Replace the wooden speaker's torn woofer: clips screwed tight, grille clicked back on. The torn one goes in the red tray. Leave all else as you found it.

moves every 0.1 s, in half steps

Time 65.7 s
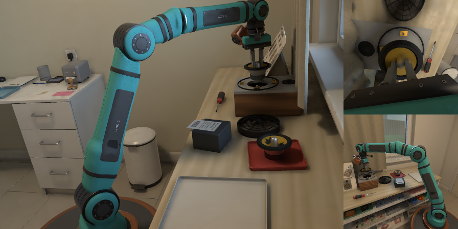C523 R579611609500600500400500491022

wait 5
R498492496
hold
hold
R497512498
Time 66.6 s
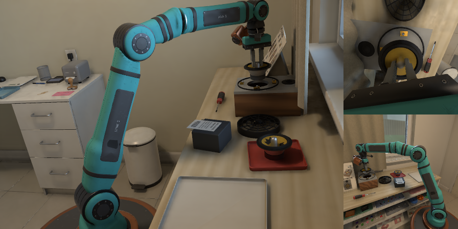C523 R579611609500600500400500491022

R497532498
R497558498
R498570499
R497566498
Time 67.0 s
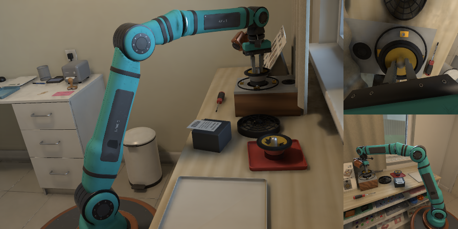C523 R579619608500600500400500491022

R497552498
R497534498
R497524498
R498520499
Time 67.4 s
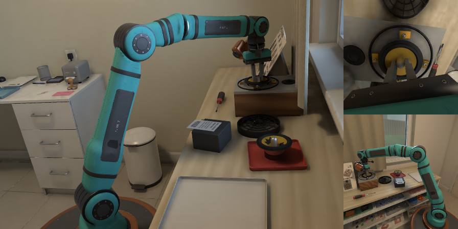C523 R578628608500600500400500491022

R498518499
hold
R498502499
hold
hold
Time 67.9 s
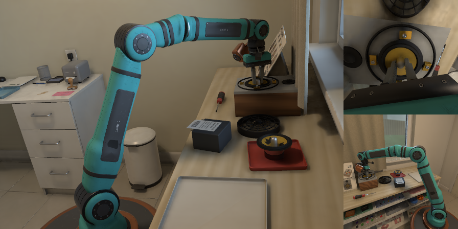C523 R579630608500600500400500491022

R498500499500500500527
hold
hold
hold
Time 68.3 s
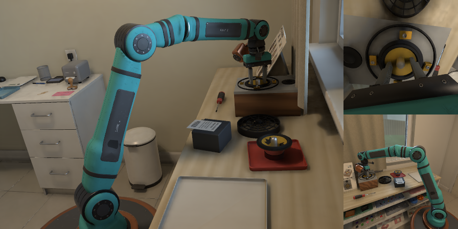C523 R579631608500600500400500491048

R497486501
R497466501
R493446503
R488434509500502500500
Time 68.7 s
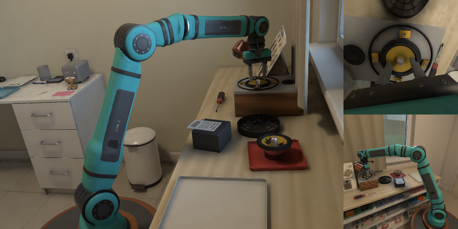C523 R578626609500600500400500491049

R475444522500506500500
R461468540500512500500
R445492565500516500500
R433510593500520500500
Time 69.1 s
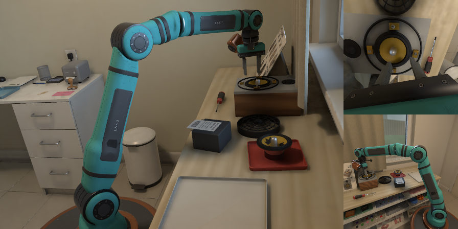C523 R574621614500600500400500496049

R427516617500522500500
R428516634500524500500
R428512634498524499500
R423510624493524500500
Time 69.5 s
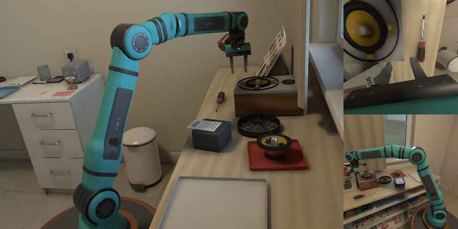C523 R563624634500600499400500509049

R411504598485522502500
R398504566476520504500
R399508538470516507500
R411518518468512506500
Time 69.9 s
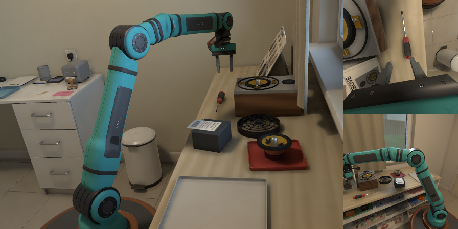C523 R546625648497599486402500522049

R436534508470508507500
R464546501475504506500
R482542498481502504500
R493528496
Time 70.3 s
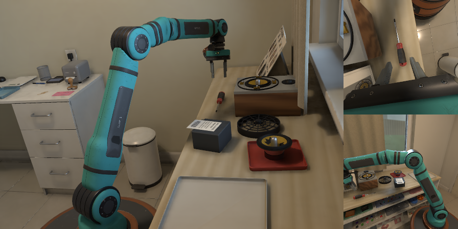C523 R540632648494596472403500524049

hold
hold
hold
hold
R500518500496500502500
